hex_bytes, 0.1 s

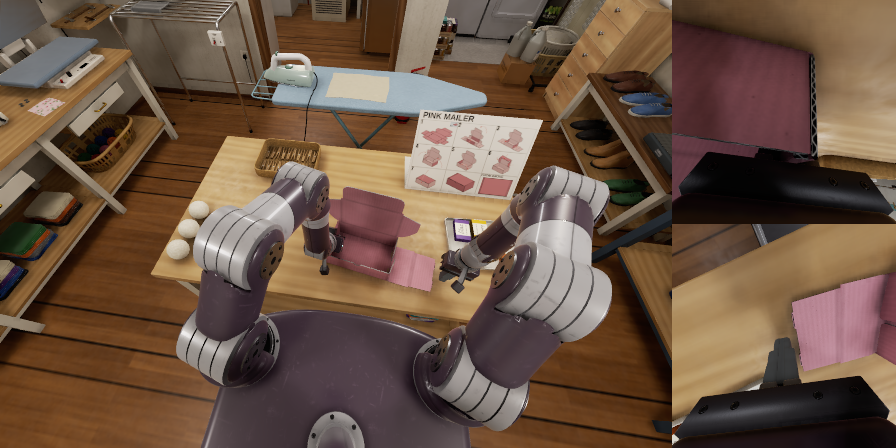R 344 805 317, -14 99 5, -93 -15 34, 0. L -5 819 466, 20 80 57, -95 2 31, 14. Base. Camera 845, 0 84 54, 100 0 0

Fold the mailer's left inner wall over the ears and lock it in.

800800800800800800FFF800800800800800800DD9800800800
